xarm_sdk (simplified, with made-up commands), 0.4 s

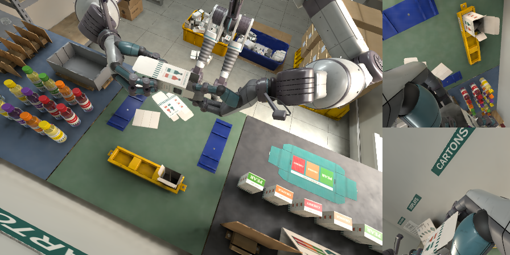R 763 -36 335, -18 98 -9, 98 18 -2, 60, tips 21 18 153, 30 99 154, 5 99 155. L 742 84 300, 18 -98 9, -1 9 100, 21, tips 22 -36 153, 30 -78 155, 6 -77 154. Base. Camera 1068 157 711, -46 -9 -88, -41 91 12
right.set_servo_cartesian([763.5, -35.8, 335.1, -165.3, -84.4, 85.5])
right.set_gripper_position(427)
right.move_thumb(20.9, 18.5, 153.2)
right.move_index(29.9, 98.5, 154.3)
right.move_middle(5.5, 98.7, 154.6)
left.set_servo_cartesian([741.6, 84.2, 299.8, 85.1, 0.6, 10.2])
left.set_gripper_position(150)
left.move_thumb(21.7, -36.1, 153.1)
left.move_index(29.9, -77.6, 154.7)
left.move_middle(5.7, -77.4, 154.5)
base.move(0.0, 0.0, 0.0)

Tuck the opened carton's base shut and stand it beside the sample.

right.set_servo_cartesian([763.3, -35.9, 335.3, -165.3, -84.4, 85.5])
right.set_gripper_position(320)
right.move_thumb(21.3, 26.0, 152.5)
right.move_index(29.6, 94.2, 154.6)
right.move_middle(5.5, 96.7, 154.3)
left.set_servo_cartesian([742.3, 79.4, 307.2, 85.0, 0.6, 10.2])
left.set_gripper_position(393)
left.move_thumb(21.6, -17.3, 153.0)
left.move_index(29.9, -96.0, 154.7)
left.move_middle(5.7, -95.9, 154.7)
